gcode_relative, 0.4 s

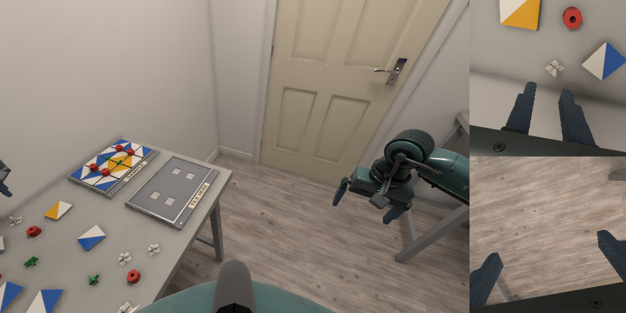R 405 -328 117, 1 1 -100, 44 90 1, 110. L 441 642 120, 7 21 -98, -93 36 1, 28. Base. Head 0 42. Camera 112 0 572, 74 0 -67, 0 -100 0

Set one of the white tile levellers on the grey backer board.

T2 G91 G1 X-1.0 Y22.6 Z-43.4 A2.4 B-0.6 C1.4 S27.8
